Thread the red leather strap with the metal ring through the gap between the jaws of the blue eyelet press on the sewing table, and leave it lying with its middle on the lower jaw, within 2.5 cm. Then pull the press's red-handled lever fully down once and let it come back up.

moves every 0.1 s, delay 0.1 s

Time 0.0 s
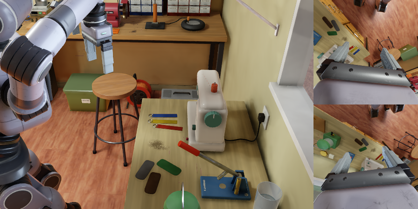C535 R455615463500600499441501581094e429579398 L428621530500600500441500581094e370580572

hold
R500503500 L500502500
R500509500e500509500 L500509500e500509500
R500517500e500518500 L500517500e500518500
R500522500e500522500 L500523500e500522500
R500526500e501522499 L500526500e501522502
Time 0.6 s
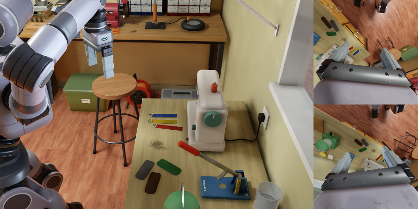C535 R455621463500600499441501581094e429583398 L428627530500600500441500581094e370584572

R500524500e501521499 L500524500e500521501
R500520500e500520500 L500520500e500520500
R500519500e500520500 L500519500e500520500
R500519500e500520500 L500520500e500520500
R500516500e499519501 L500517500e500519499
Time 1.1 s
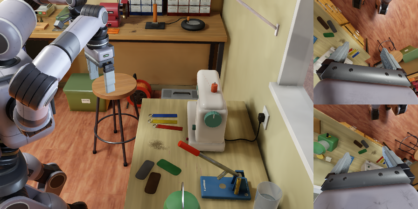C535 R455633463500600499441501581094e430595398 L428639530500600500441500581094e370595572

R500509500e498514502 L500509500e499514497
Le500506498
hold
L500500500
hold
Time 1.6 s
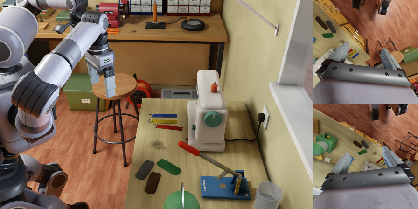C535 R455636463500600499441501581094e429600398 L428642530500600500441500581094e370601572

R500501500500500500460
R501504500501500501460
R502509499503501501460
R504519498507501503500
R506531498511502504500
R509542498514504505500
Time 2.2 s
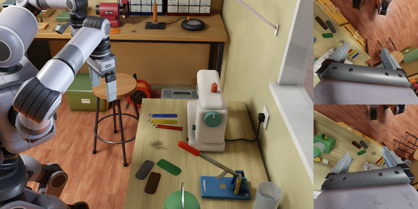C535 R456641463498600505442495581094e431604395 L428642530500600499441501581094e370601572

R511550499517505506460e520559468
R510547502516505505472
R509536504512505503500
R508529505509504502500e509542490
R508527505508504502500e495519491
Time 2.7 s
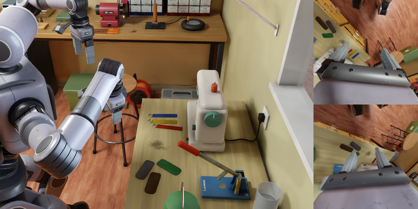C535 R461664462491594532451468581054e441634381 L428642530500600500441500581094e370601572

R512534508510506501500e484500491
R517545513512509501500e485497492
R521548518512511500500e498505498
R525548523510513499500e512512504
R527543529507514497500
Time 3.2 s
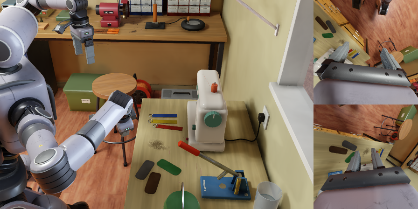C535 R470685468496586551463451579034e438640377 L428642530500600500441500581094e370601572

R528538535504515495500
R528532539500515494500
R529525541497515494500
R530519543494516493500e538565554
R530514546490516492500e536553568
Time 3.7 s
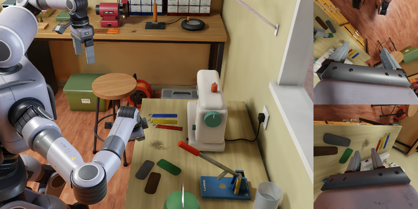C535 R485705487517583553479451584034e456665389 L428642530500600500441500581094e370601572

R529510549487515492500e533539581
R528507550485515493500e528520586
R526503549484514494500
R524502549483513494500
R523507548484512495500
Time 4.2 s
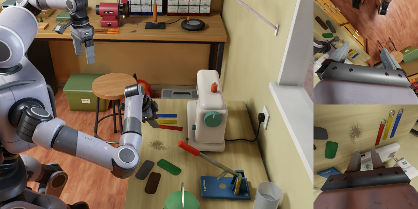C535 R500710513538589525497474597034e473681431 L428642530500600500441500581094e370601572

R521515545486511496500
R520524542488510497500
R518533537491509497500
R514535528495507498500
R510531519498505498500
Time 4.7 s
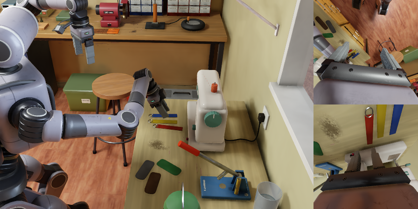C535 R512720537547588495515498599034e468677471 L428642530500600500441500581094e370601572

R506523511499503499500
R502514504
R500506500e499498502
hold
hold
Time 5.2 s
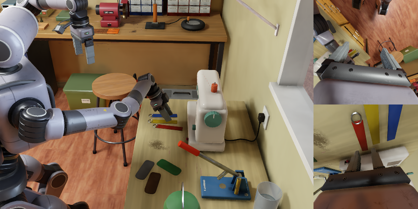C535 R516729543548587490519500598034e462676482 L428642530500600500441500581094e370601572

hold
hold
R500506498
R500513497500501500500
R499519496
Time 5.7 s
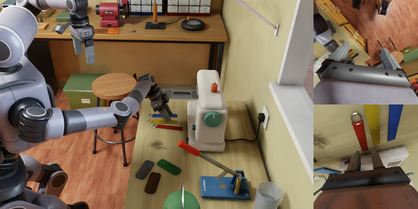C535 R516730542548587490520500598034e462677482 L428642530500600500441500581094e370601572

R499520497500501500500
R500517497
R500513499
R500509500
R500507501
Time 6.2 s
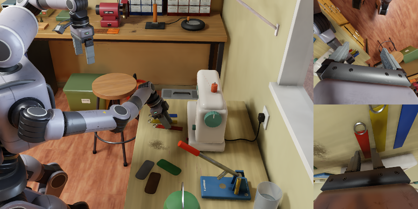C535 R515739541548587490521500598034e461680482 L428642530500600500441500581094e370601572

R500504500
hold
hold
R500503500
R500505500
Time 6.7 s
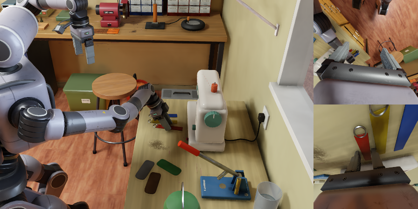C535 R515741541548587490521500598033e460681482 L428642530500600500441500581094e370601572

R500506500
hold
hold
R496503500
R491501501
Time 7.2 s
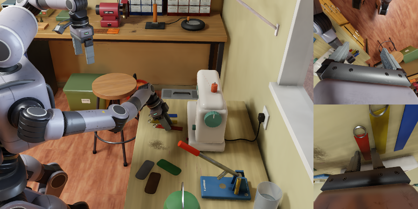C535 R515741541548587489521500598033e460681483 L428642530500600500441500581094e370601572

R484500503
R479500505
R480500504
R482500503
R487501503
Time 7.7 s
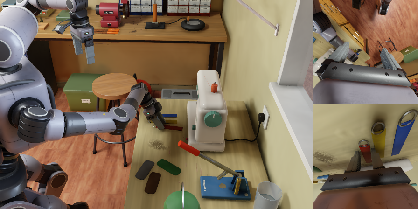C535 R507741543548587490521500598034e460683481 L428642530500600500441500581094e370601572

R494502502
hold
hold
R498502501500500501466
hold
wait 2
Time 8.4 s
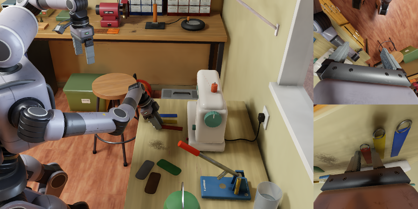C535 R504741543548587489521501598034e460683481 L428642530500600500441500581094e370601572

hold
hold
R500498501
R500492500
R501481495
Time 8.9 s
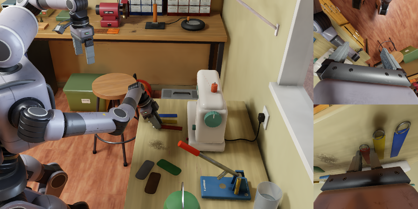C535 R504740544548587489521501598026e460683481 L428643530500600500441500581094e370601572

R499470489501501500500
R498471476501505500500
R496483457501510500500e521497462
R497494444501513500500e523493453
R500500439500514500500e519494451
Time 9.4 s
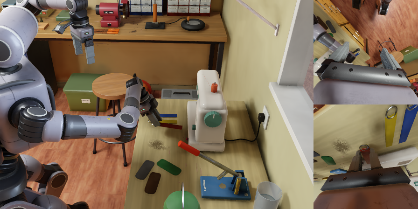C535 R502729530547587487530498595026e468680469 L428643530500600499441500581094e370601572

R505502440500515500500
R513504440501516500500
R523503444501517500500
R532504451501516500500
R540504455501515499500
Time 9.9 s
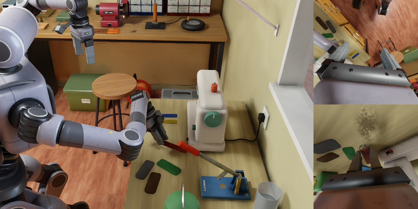C535 R509729498542587475556496583026e474679443 L428642530500600499441500581094e370601572

R545504458501515499500
R545504463501514499500
R544504467501513499500
R539503472501511499500
R530502480501508499500
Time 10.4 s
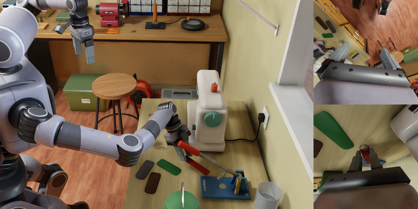C535 R532732476535587467576494564026e475676434 L428642530500600500441500581094e370601572

R519501488500505499500
R509501495
hold
R500500500500500499500
hold
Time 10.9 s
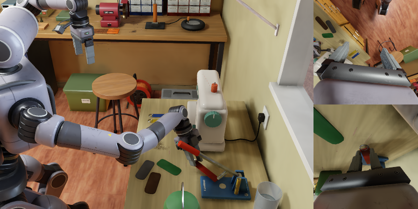C535 R539732472534587465580492559026e475676436 L428642530500600500441500581094e370601572

R500500500
hold
R502500499500501501500
R506501495500502501500
R512501490499504501500
R518502485499506500500
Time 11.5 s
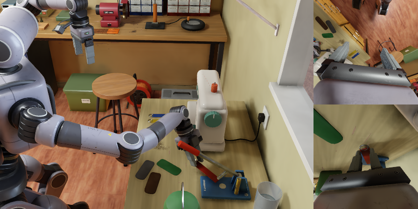C535 R540732470533587464581493558026e475675436 L428642530500600500441500581094e370601572

R521502482499508500500
R521503481500508500500
R520503482500507500500
R518502482500506500500
R513503487500504500500
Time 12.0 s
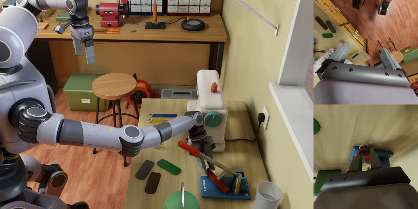C535 R550734461527587459588494546026e476674445 L428642530500600500441500581094e370601572

R508505492
R504505496499501499516
hold
hold
hold
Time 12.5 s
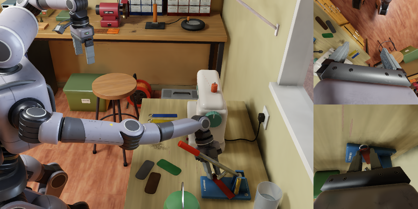C535 R554735456526587458590494542026e475674451 L428642530500600500441500581094e370601572

hold
R500501499
hold
hold
R499495501
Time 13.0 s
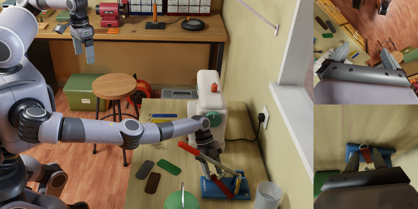C535 R554735456526587458590494542042e475674451 L428642530500600500441500581094e370601572

R497487504501499501500
R493475509503493502500
R488465513506486504500
R483455513508480507500
R480448512509475509500
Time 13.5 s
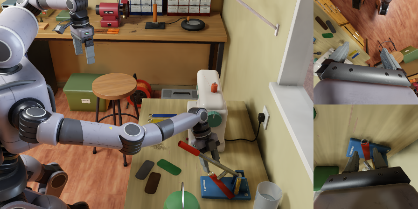C535 R551725460527590465586495551042e476670440 L428642530500600499441500581094e370601572

R479444507509473511500
R479444501508472513500
R478444497506471514500
R477446492505472514522
R474458483504472515500
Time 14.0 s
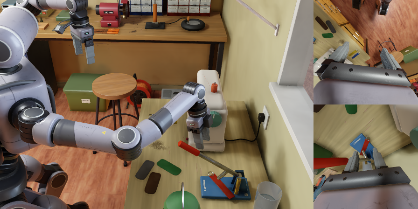C535 R540696463518598492551498586042e476659424 L428642530500600499441500581094e370601572

R473473473503472515500
R477488473501479512500
R483498477500486508500e494494482
R491502487500492505500e496494489
R496501494e498497495
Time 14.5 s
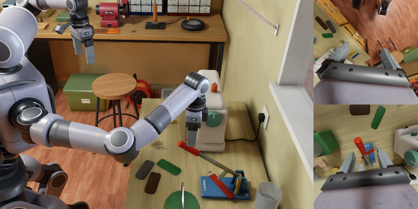C535 R527683452497600500512500599064e473654415 L428642530500600500441500581094e370601572

Re500498499
R500499500500500500500
hold
hold
R500507500
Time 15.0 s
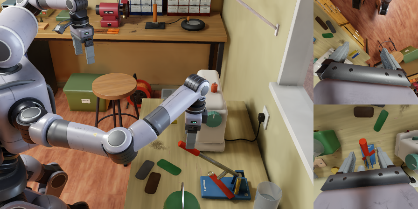C535 R526683450495600501509500600064e472653413 L428642530500600500441500581094e370601572

R500515500
R500524500
R500529500500499501480
R499525500
R499518500
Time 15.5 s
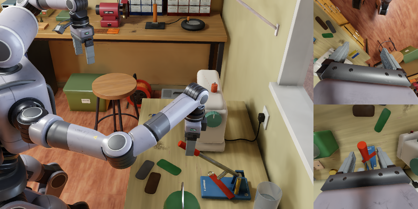C535 R526693450494600500508500600064e472656412 L428642530500600500441500581094e370601572

R499509500
R500503500
hold
R500499500500500500460
R500499500500500500460
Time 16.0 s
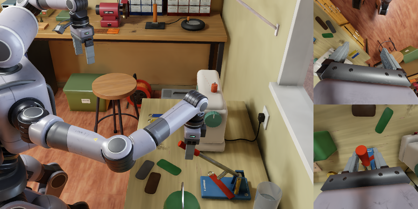C535 R526698450494600500508500600044e471658411 L428642530500600500441500581094e370601572

R500499503501500500475
hold
R500500503501500499500
R498504503500500497500
R494511503500500493500
R489523504500500488500
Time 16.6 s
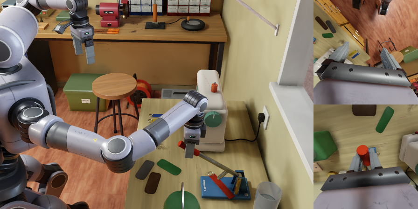C535 R526698450496600500509500600026e471658410 L428642530500600500441500581094e370601572

R486532504500500485500
R485538504500499483500
R486540505500499483500
R489541505500499484500
R490541505500499485500
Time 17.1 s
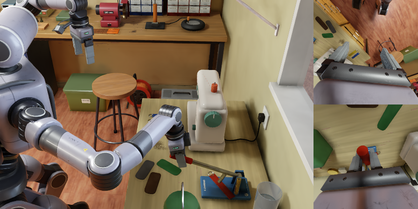C535 R521711450526597497509501600026e462660396 L428642530500600500441500581094e370601572

R492537505500499488500
R494531505500499492500
R495527506500499494500
R495524506501499496500
R495519506501499499500
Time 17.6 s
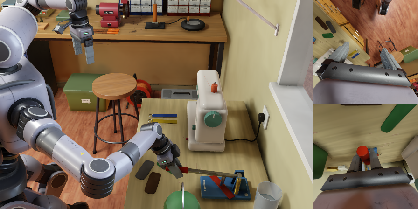C535 R520723450548587495509501600026e459662392 L428642530500600500441501581094e370601572

hold
hold
R496518506501499500500
R496521506501499498500
R496519506501499499500
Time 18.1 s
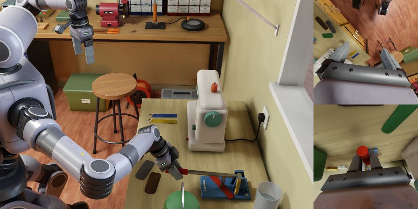C535 R520725449552585495509501600026e459662392 L427642530500600500441501581094e370601572

R495517506
hold
hold
R495512506501499504500
R495506506501499507500
R496494505501499512500
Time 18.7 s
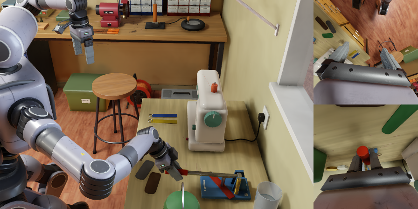C535 R520725450552585495509500600026e459662392 L428642530500600500441500581094e370601572

R497485505501499516500
R499481504501499517500
R501480504501499517500
R503479503500499518500
R505478503500499517500
